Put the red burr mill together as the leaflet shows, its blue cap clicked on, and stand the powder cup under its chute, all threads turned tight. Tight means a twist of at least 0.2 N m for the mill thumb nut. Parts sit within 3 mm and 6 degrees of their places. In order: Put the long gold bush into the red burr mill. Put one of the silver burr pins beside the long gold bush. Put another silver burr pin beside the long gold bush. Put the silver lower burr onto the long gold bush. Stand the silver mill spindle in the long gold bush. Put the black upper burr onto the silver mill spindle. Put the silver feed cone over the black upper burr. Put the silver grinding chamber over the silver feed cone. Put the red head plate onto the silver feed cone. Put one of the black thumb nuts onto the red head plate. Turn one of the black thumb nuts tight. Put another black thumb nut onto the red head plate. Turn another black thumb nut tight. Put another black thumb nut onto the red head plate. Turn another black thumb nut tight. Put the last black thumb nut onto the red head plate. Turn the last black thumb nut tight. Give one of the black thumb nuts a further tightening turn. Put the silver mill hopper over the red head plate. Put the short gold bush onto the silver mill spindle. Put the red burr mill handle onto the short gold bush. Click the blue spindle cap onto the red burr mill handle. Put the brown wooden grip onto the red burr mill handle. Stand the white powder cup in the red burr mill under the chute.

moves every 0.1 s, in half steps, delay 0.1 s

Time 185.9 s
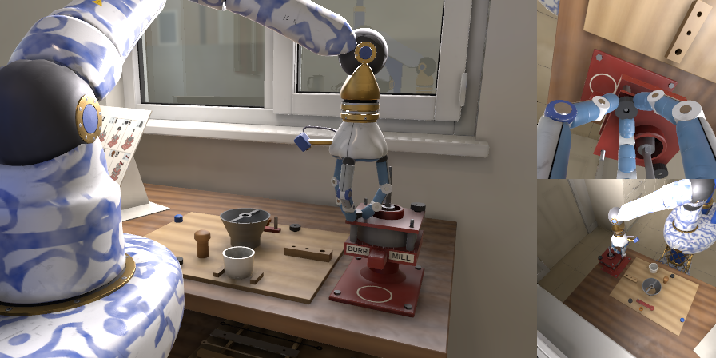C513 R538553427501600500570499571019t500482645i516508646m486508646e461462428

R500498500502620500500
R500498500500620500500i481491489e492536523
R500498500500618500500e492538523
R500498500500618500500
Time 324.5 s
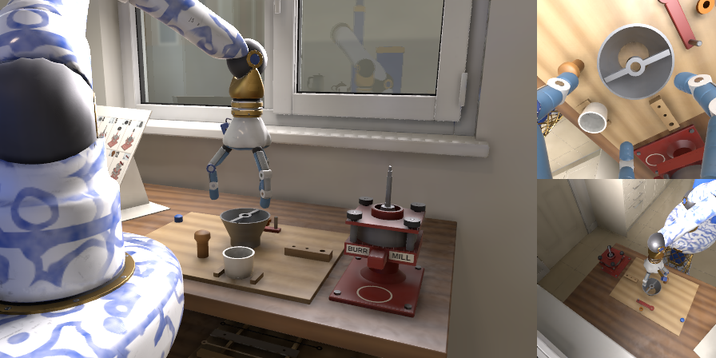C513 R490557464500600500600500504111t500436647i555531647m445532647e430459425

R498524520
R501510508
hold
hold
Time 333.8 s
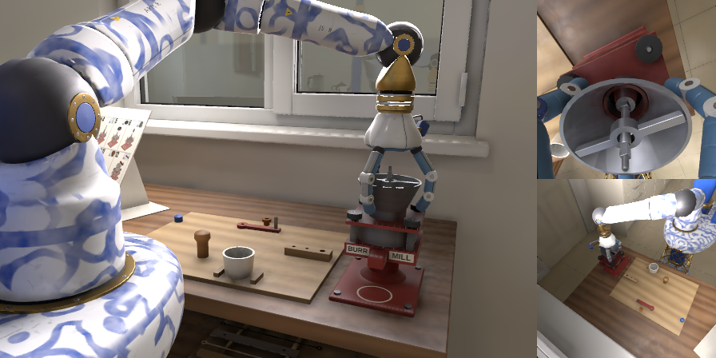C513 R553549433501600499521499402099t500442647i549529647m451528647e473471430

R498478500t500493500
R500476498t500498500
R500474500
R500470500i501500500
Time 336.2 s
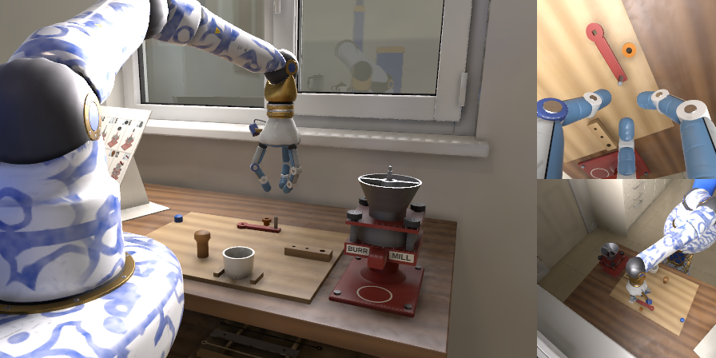C513 R505560492501600500596499528024t500475645i516509645m485509645e449476437

R467550539502480502500t500499502i505503502m495503502
R484538521t500500501
R495522508502498500500
hold
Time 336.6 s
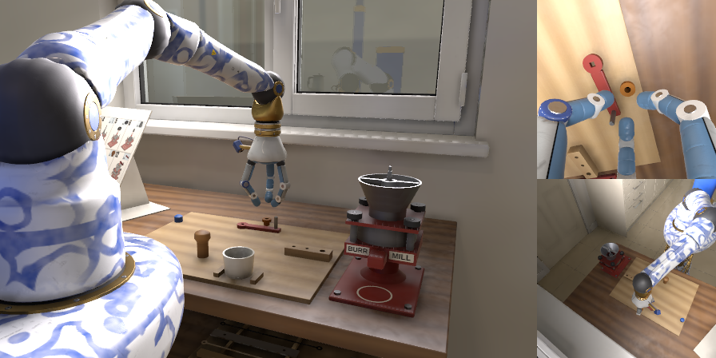C513 R501569498501600500593499537030t500476647i520511646m480511646e449482439

hold
hold
R500514500
R500530500
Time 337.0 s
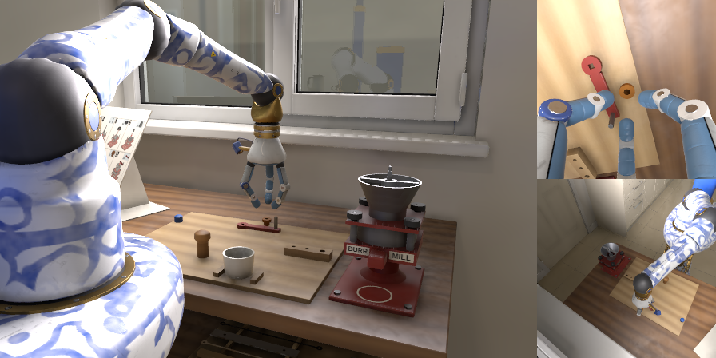C513 R500570498501600501593499537031t500476647i520512647m480512647e449483439

R500538500
R500536500
R500528500e498520506
R500520500
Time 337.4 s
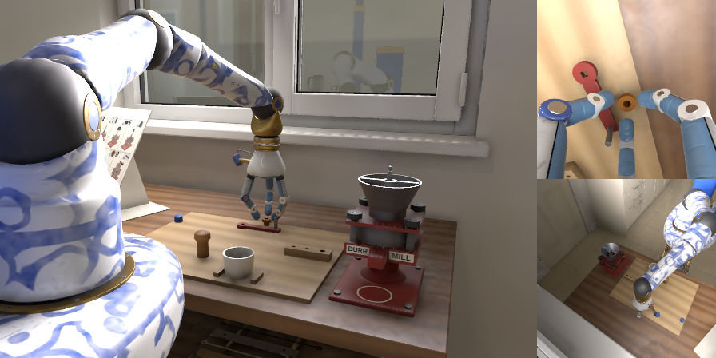C513 R500578498500600501593499537031t500476647i520512647m480512647e449487441

R500510500
hold
hold
Rt500503500i498499500m502499500
Rt500508500i493496500m507496500
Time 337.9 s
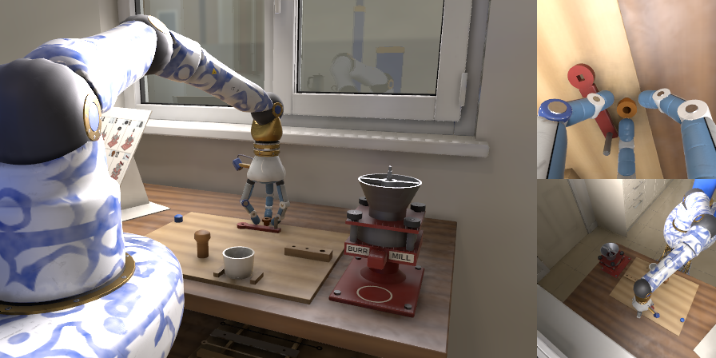C513 R500579498501600501593499537029t500478647i520511647m481511647e449488441

Rt500512500i490494500m510494500
Rt500503499i498499499m502499499
Rt500506497i491495495m509495495
Rt500512493i484491489m517490489
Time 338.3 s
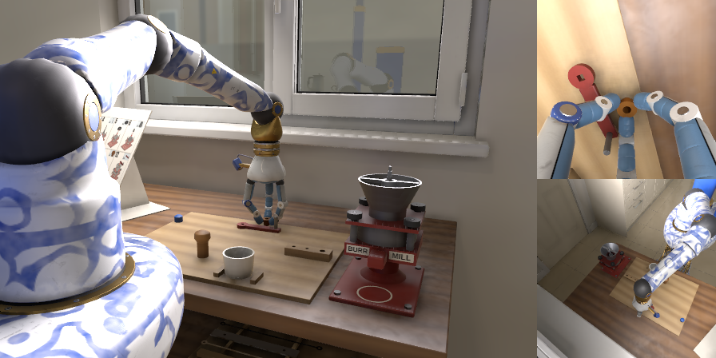C513 R500579498501600501593499537017t500484646i515508646m486508646e449488441

Rt500516492i479488487m521488487
hold
Rm519489488
Ri481490489
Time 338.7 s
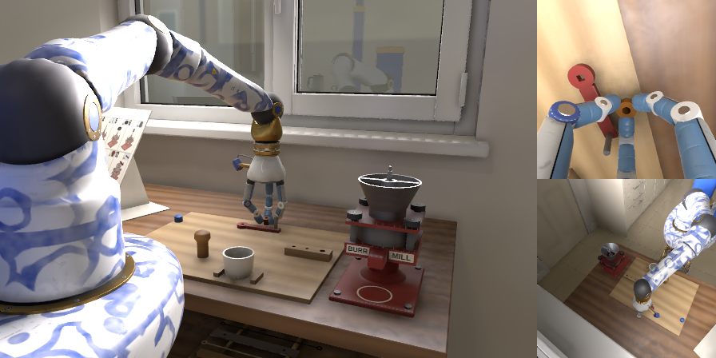C513 R500579498501600501593499537015t500484646i514508645m486508646e449488441

hold
R500496500
R504480496
R511460487
R524440470500502500500
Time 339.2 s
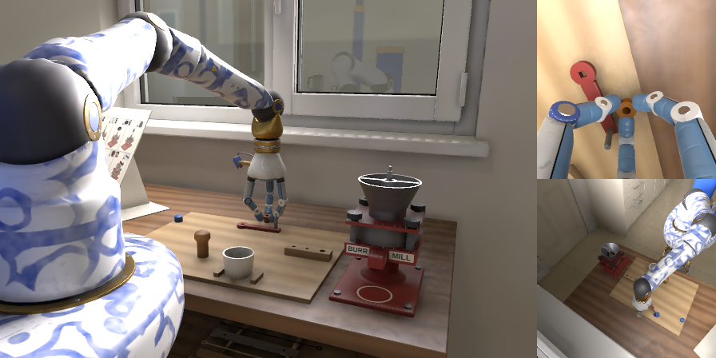C513 R501575497501600501593499537015t500484646i514508645m486508646e449485440

R537430455500504500500
R546428442500508500500
R551430436498510500500e510450477
R555434431498510500500e512458479
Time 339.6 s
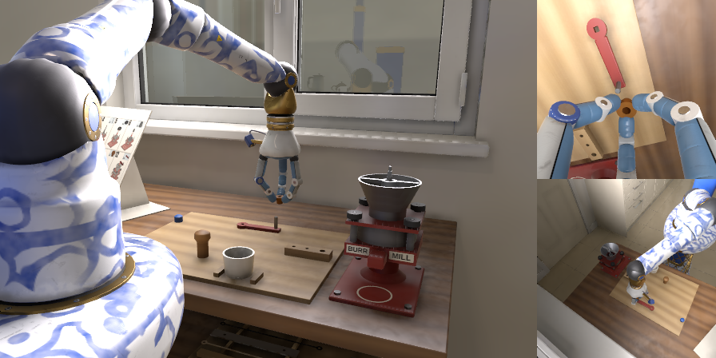C513 R510560485501600501595499533015t500484646i514508645m486508646e450473435

R557438429498510500500
R557440429498510500500
R559442429498510500500
R560444427498512500500
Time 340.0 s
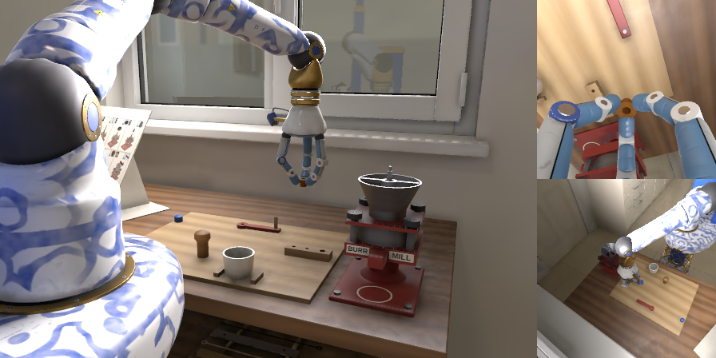C513 R523547470501600501597499525015t500484646i514508645m486508646e455463429

R558446427498510500500
R558448425500510500500e528476478
R560450425500510500500
R562452425498512500500
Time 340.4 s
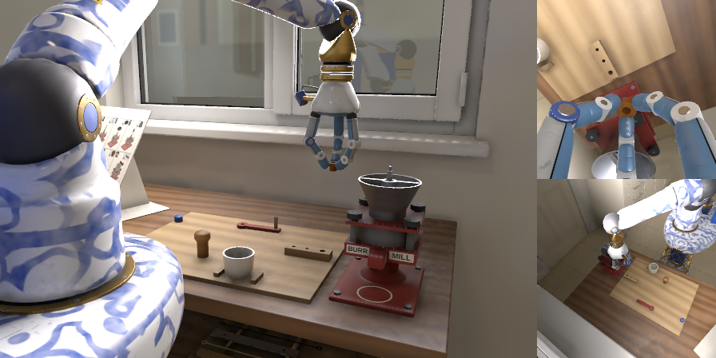C513 R536536453501600501598499518015t500484646i514508645m486508646e461457424

R562456423498510500500
R560466425500508500500t500516491m518488488
R557474429
R542494447498502500500
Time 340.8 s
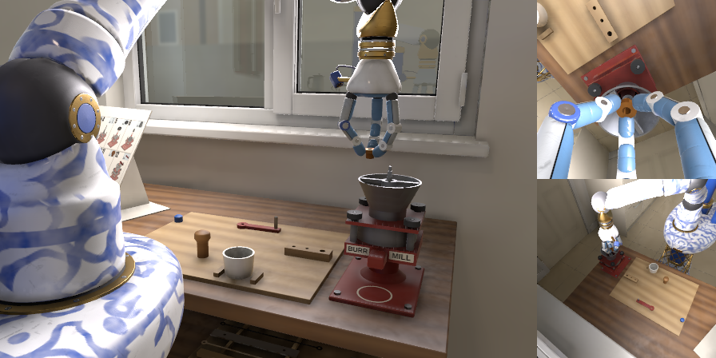C513 R549528437500600501599499512015t500485645i514508645m486507646e470454418

R527510466e520510500
R513510485
hold
hold
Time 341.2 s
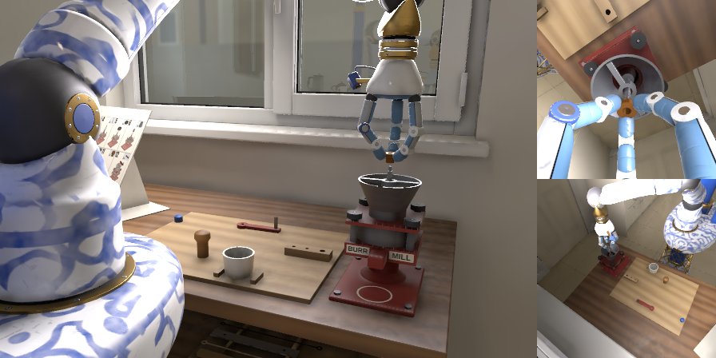C513 R552529433500600500599500511015t500485645i514508645m486507646e473455418

hold
hold
R502504500
R502508502t500515492i482488489m519489488
R502508502
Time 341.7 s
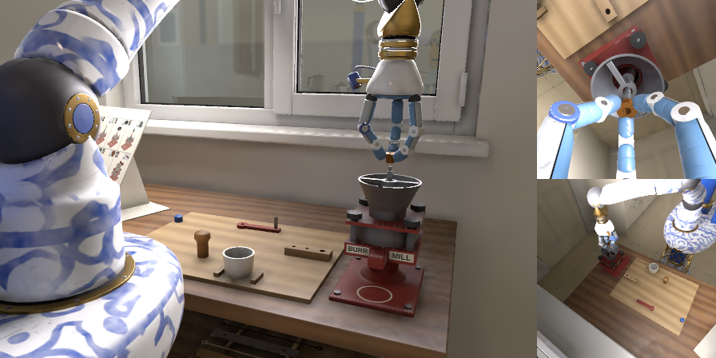C513 R553530433500600500599500511015t500485645i514508645m486507646e473456418

R500508500
R500508498
R500508500
R500508500
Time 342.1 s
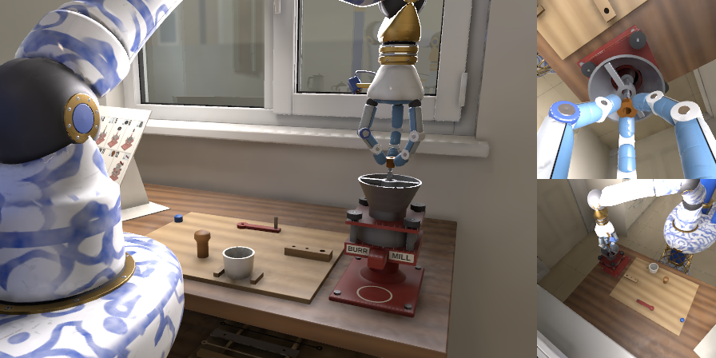C513 R553532433501600500599499511015t500485645i514507646m487508646e474456419

R500508500
R500508500
R500508500
R500510500
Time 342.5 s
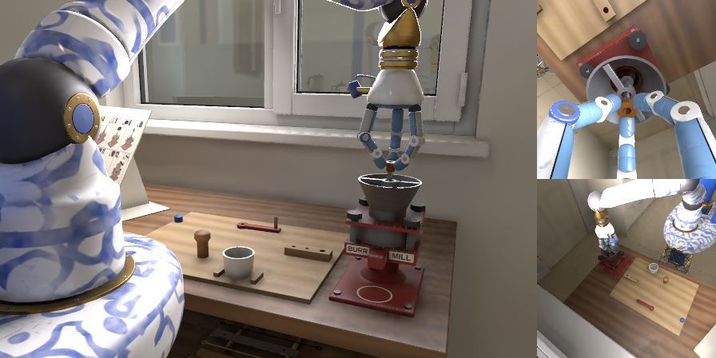C513 R553534433500600500599500511015t500485645i514507646m487508646e474457419

R500510500
R500510500
R500508500
R500508498i480490488m518488488
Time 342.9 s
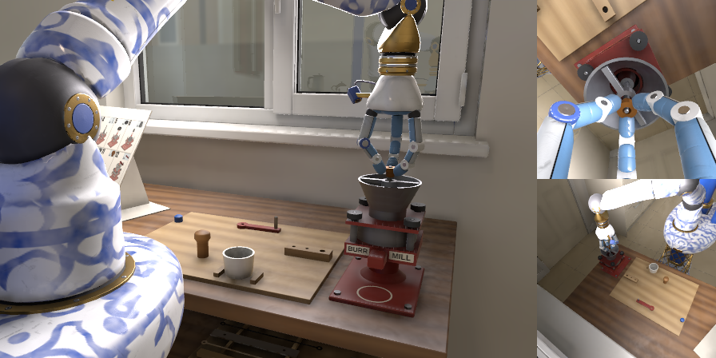C513 R553536433500600500599500511015t500485645i514507646m487508646e474457419

R500506498
R500506500
R500506500
hold
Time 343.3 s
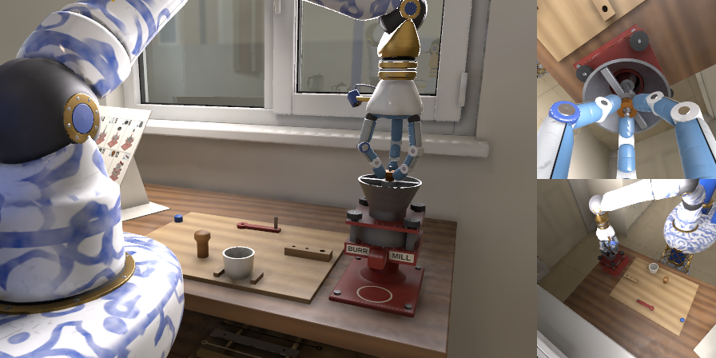C513 R553538433500600500599500511015t500485645i514508646m486508646e474458420

Rt500512494i486491492m514491492
R500498500t500504499i495497498m505497498
Rt500499500i501500500m499500500
R500498500t500499500i501501500m499501500
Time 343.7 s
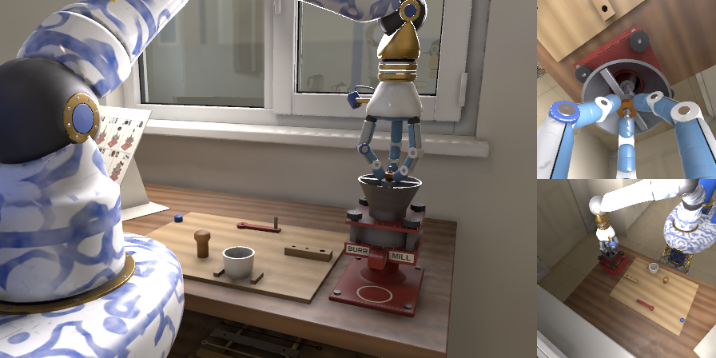C513 R553538433500600500599500511017t500484646i514508646m486508646e474458420

Rt500499499i501501499m499501499
Rt500498499i501501499m498501499
Rt500497500i503502500m497501500
Rt500497500
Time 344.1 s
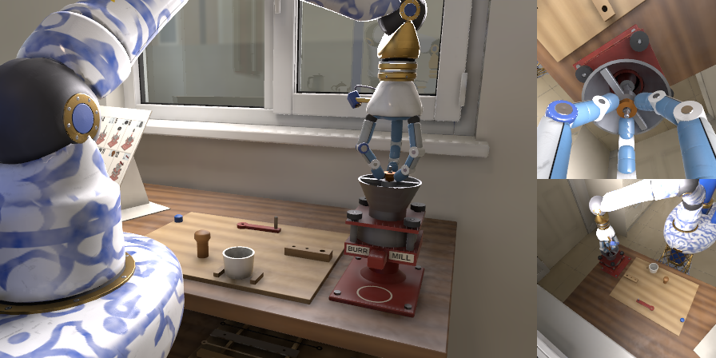C513 R553538433500600500599500511021t500482645i516510645m484509645e474458420

Rt500497501m498501501
Ri502501501m498502501
Rt500498501
R500496500
R500480500
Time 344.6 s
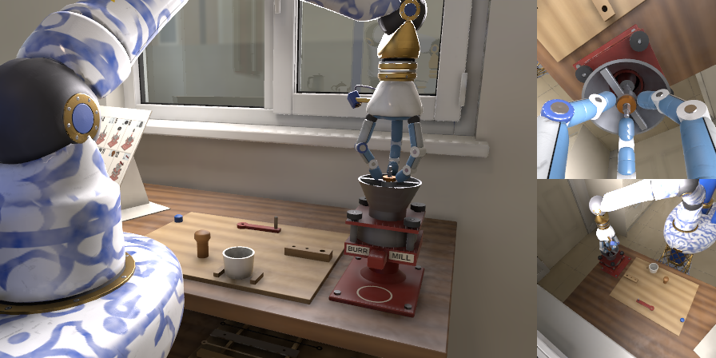C513 R553537433500600500599500511029t500478646i519511646m481511647e474458419

R500466500t500499500m499500500
R500480500i501500500
R500504500
R500510500
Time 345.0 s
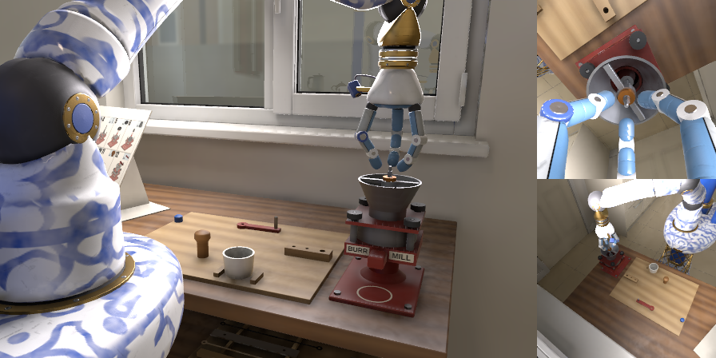C513 R553534433500600500599499511030t500477647i520511647m480511647e474456419

hold
R500500498
hold
hold
Rt500491503i507505503m493505503
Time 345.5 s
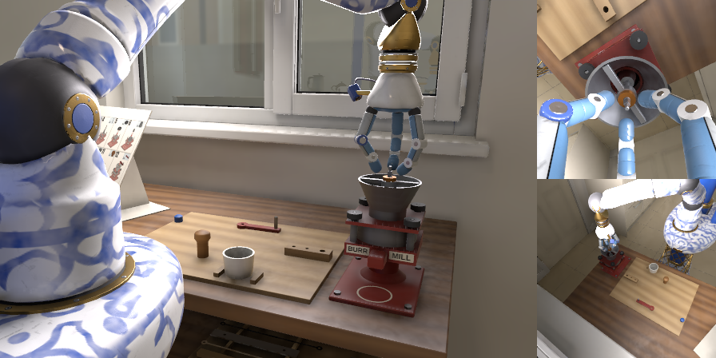C513 R553534432500600500599500511030t500477647i520511647m480511647e474457419

Rt500476505i524514505m476514505
Rt500457504i540523503m461523503
Rt500454498i542524497m458524497
Rt500465495i531518495m469518495
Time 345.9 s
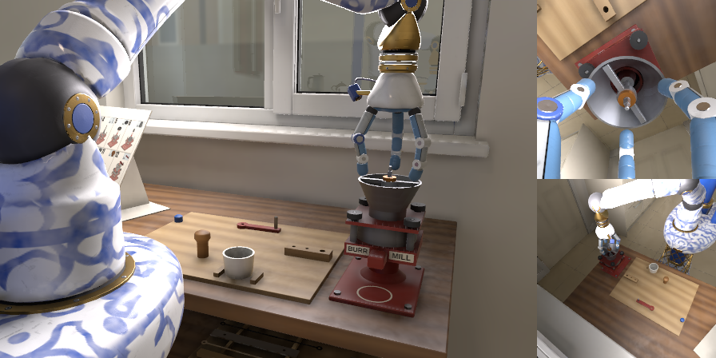C513 R553534432500600500599500511123t500430650i560535650m440535650e474457419

Ri516509495
Rt500492498
hold
Rt500499499
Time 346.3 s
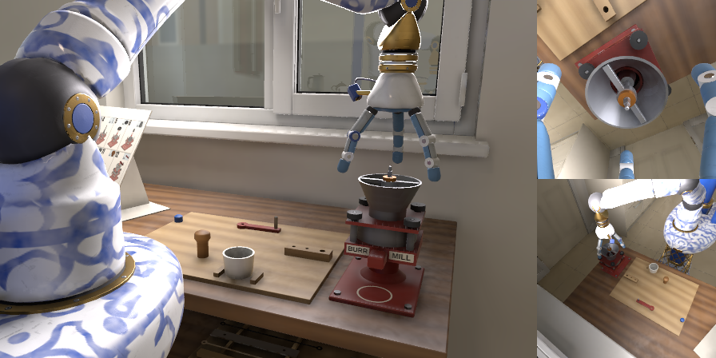C513 R553534432500600500599500511142t500418647i571541647m429541647e474457419

R500498500
R500490500
R498478502
R494466504
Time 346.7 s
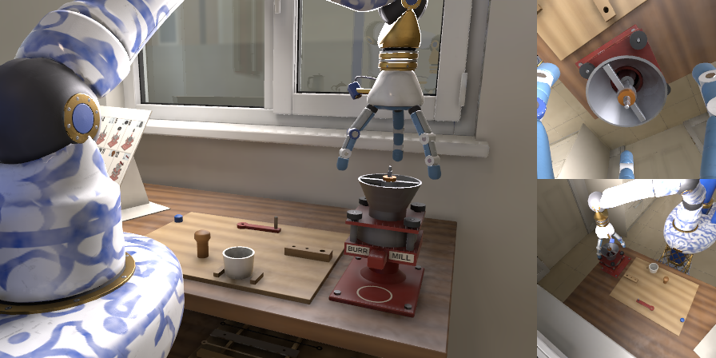C513 R553531433501600500599499511142t500418646i571541646m429541647e474456418

R491462509500498500500t500504500i497499500m502498499e488492497
R481468518500496500500t500510500i492496500m507496499e480492502
R470478528500492500500t500513500i489494500m510494499
R461490537500484500500t500511500i490494500m510495500
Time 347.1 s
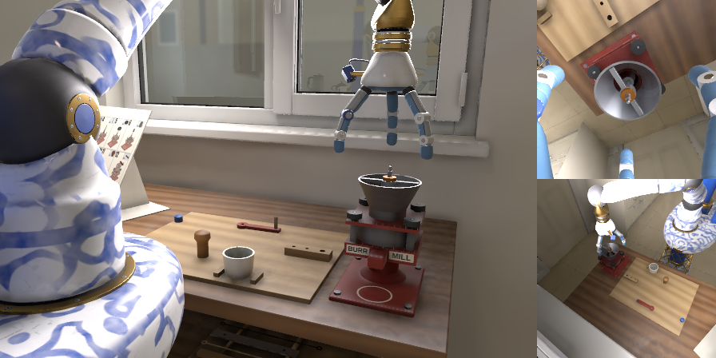C513 R549525436501600500599499514131t500427646i563537647m436537647e470453418

R453500542500478500500t500508500i490494500m510494500
R451510544500472500500t500505500i490494500m511494500
R451518544500466500500t500504500i490494500m510494500
R451524546500462502500t500505500i490494500m510494500
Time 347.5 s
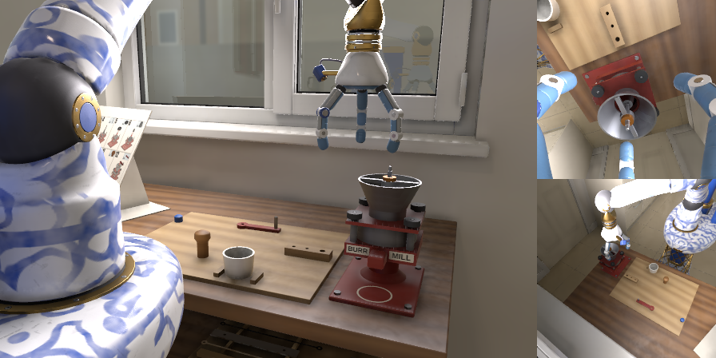C513 R539527446501600501594499534106t500436647i551530647m448530647e463451418

R453526544500462502500t500507500i490494500m510494500e475504510
R453528542500464500500t500508500i490494500m510494500
R453528542500462500500t500509500i490494496m510494497
R455530542500462500500t500509500i490494492m510494493
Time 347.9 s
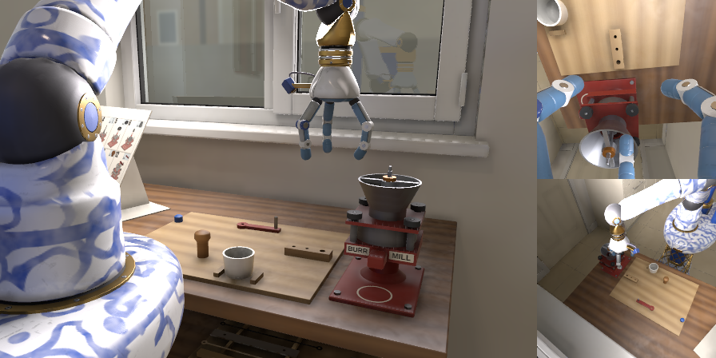C513 R527534456501600500578499563078t500446647i537522645m462522645e457452420

R457532542500462500500t500509500i490494488m510494489
R455534542500462500500t500509499i490494489m511494488
R455534540502464500500t500511493i491495493m510495492
R457534540502464500500t500512490i496498497m504498496
